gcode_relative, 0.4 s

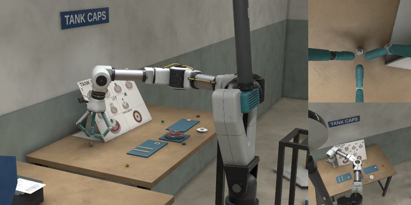R 723 -63 28, 18 3 -98, -37 -92 -10, 21, tips 0 -17 167, 15 8 167, -14 8 167. Base. Camera -500 1575 731, 47 -85 -25, -87 -48 0

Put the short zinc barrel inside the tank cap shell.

G91 G1 X2.6 Y1.3 Z-15.3 A-1.0 B6.0 C-0.3 S20.8
